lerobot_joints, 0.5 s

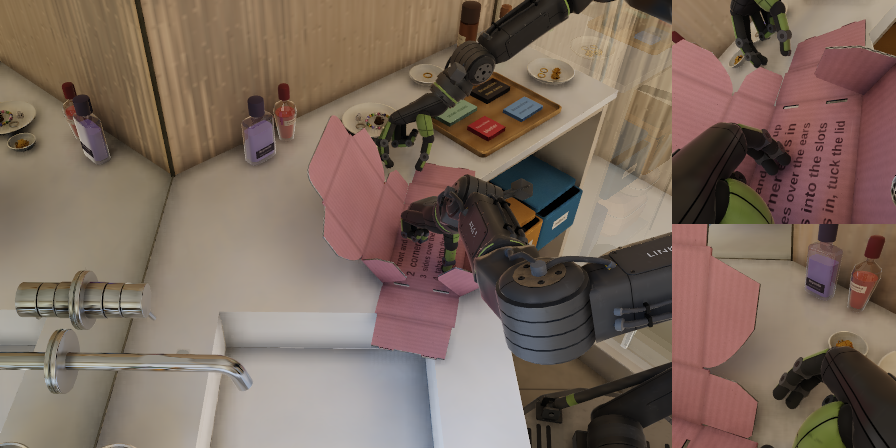R joints 74 63 -103 95 77 -17 55, 522 -240 884, -1 57 -82, 100 -7 -6, 41, tips 15 19 125, 24 75 125, 6 75 125, -10 40 66, -21 39 60. L joints 77 24 -106 99 51 -39 39, 450 -35 866, 1 -1 -100, -58 82 -1, 71, tips 14 -2 124, 23 -88 125, 6 -87 124, -10 -40 65, -21 -39 58. Torso joints 468. Base. Camera 456 831 1715, 13 -72 -68, -98 -18 0
{"right_j1.pos": 73.8, "right_j2.pos": 62.7, "right_j3.pos": -103.2, "right_j4.pos": 95.1, "right_j5.pos": 76.7, "right_j6.pos": -17.0, "right_j7.pos": 54.6, "right_grip.pos": 43, "right_thumb_x.pos": 15.2, "right_thumb_y.pos": 18.8, "right_thumb_z.pos": 124.5, "right_index_x.pos": 23.8, "right_index_y.pos": 75.3, "right_index_z.pos": 125.4, "right_middle_x.pos": 6.2, "right_middle_y.pos": 75.3, "right_middle_z.pos": 125.4, "right_ring_x.pos": -9.8, "right_ring_y.pos": 40.1, "right_ring_z.pos": 66.0, "right_little_x.pos": -21.2, "right_little_y.pos": 39.0, "right_little_z.pos": 59.6, "left_j1.pos": 77.5, "left_j2.pos": 23.7, "left_j3.pos": -105.5, "left_j4.pos": 99.1, "left_j5.pos": 51.1, "left_j6.pos": -39.4, "left_j7.pos": 38.6, "left_grip.pos": 74, "left_thumb_x.pos": 14.3, "left_thumb_y.pos": -1.9, "left_thumb_z.pos": 123.7, "left_index_x.pos": 23.5, "left_index_y.pos": -88.2, "left_index_z.pos": 125.3, "left_middle_x.pos": 5.9, "left_middle_y.pos": -86.8, "left_middle_z.pos": 124.5, "left_ring_x.pos": -9.9, "left_ring_y.pos": -40.3, "left_ring_z.pos": 64.7, "left_little_x.pos": -21.0, "left_little_y.pos": -39.1, "left_little_z.pos": 58.5, "t1.pos": 468.5, "forward.pos": 0.0, "left.pos": 0.0, "turn_left.pos": 0.0}

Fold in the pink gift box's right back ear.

{"right_j1.pos": 68.5, "right_j2.pos": 61.9, "right_j3.pos": -96.2, "right_j4.pos": 102.1, "right_j5.pos": 56.0, "right_j6.pos": -22.7, "right_j7.pos": 74.6, "right_grip.pos": 44, "right_thumb_x.pos": 15.3, "right_thumb_y.pos": 18.4, "right_thumb_z.pos": 124.5, "right_index_x.pos": 23.8, "right_index_y.pos": 74.3, "right_index_z.pos": 125.4, "right_middle_x.pos": 6.1, "right_middle_y.pos": 75.4, "right_middle_z.pos": 125.4, "right_ring_x.pos": -9.8, "right_ring_y.pos": 40.4, "right_ring_z.pos": 66.6, "right_little_x.pos": -20.5, "right_little_y.pos": 39.0, "right_little_z.pos": 59.7, "left_j1.pos": 75.9, "left_j2.pos": 23.6, "left_j3.pos": -106.1, "left_j4.pos": 98.1, "left_j5.pos": 49.2, "left_j6.pos": -38.8, "left_j7.pos": 39.0, "left_grip.pos": 71, "left_thumb_x.pos": 15.2, "left_thumb_y.pos": -5.4, "left_thumb_z.pos": 124.0, "left_index_x.pos": 23.5, "left_index_y.pos": -88.9, "left_index_z.pos": 125.5, "left_middle_x.pos": 5.9, "left_middle_y.pos": -88.3, "left_middle_z.pos": 124.9, "left_ring_x.pos": -10.0, "left_ring_y.pos": -40.5, "left_ring_z.pos": 64.1, "left_little_x.pos": -21.5, "left_little_y.pos": -38.8, "left_little_z.pos": 57.7, "t1.pos": 468.0, "forward.pos": 0.0, "left.pos": 0.0, "turn_left.pos": 0.0}
